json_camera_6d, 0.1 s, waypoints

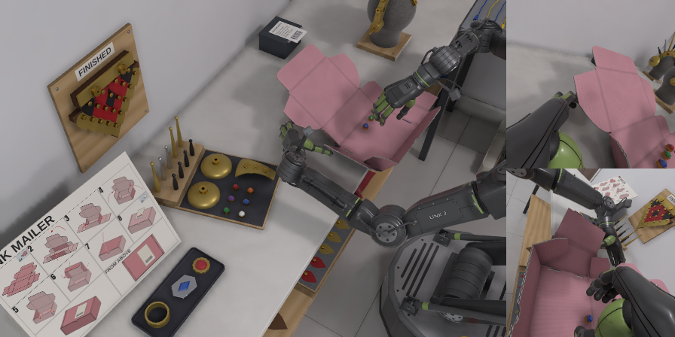R 410 -150 1627, -13 56 81, -91 25 -32, 48, tips 15 17 124, 21 80 125, 4 81 125, -12 84 122, -27 82 111. L 179 -92 1639, 70 -9 70, 62 57 -54, 96, tips 15 37 107, 21 -130 107, 4 -130 108, -12 -131 104, -31 -124 84. Base. Camera 1262, 0 -63 -77
{"right": {"position": [0.410, -0.150, 1.627], "rotation": [0.386, 0.786, -0.482, -0.913, 0.250, -0.323], "gripper": 0.048, "thumb": [0.015, 0.017, 0.124], "index": [0.021, 0.080, 0.125], "middle": [0.004, 0.081, 0.125], "ring": [-0.012, 0.084, 0.122], "little": [-0.027, 0.082, 0.111]}, "left": {"position": [0.179, -0.092, 1.639], "rotation": [0.348, -0.817, -0.459, 0.618, 0.568, -0.543], "gripper": 0.096, "thumb": [0.015, 0.037, 0.107], "index": [0.021, -0.130, 0.107], "middle": [0.004, -0.130, 0.108], "ring": [-0.012, -0.131, 0.104], "little": [-0.031, -0.124, 0.084]}, "base": [0.000, 0.000, 0.000]}

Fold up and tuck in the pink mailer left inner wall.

{"right": {"position": [0.415, -0.150, 1.612], "rotation": [0.228, 0.827, -0.515, -0.963, 0.113, -0.244], "gripper": 0.057, "thumb": [0.015, 0.012, 0.124], "index": [0.021, 0.082, 0.126], "middle": [0.004, 0.082, 0.125], "ring": [-0.012, 0.082, 0.122], "little": [-0.028, 0.084, 0.109]}, "left": {"position": [0.179, -0.092, 1.638], "rotation": [0.347, -0.822, -0.451, 0.622, 0.562, -0.546], "gripper": 0.096, "thumb": [0.015, 0.037, 0.107], "index": [0.021, -0.129, 0.107], "middle": [0.004, -0.130, 0.109], "ring": [-0.012, -0.131, 0.104], "little": [-0.031, -0.125, 0.083]}, "base": [0.000, 0.001, 0.000]}
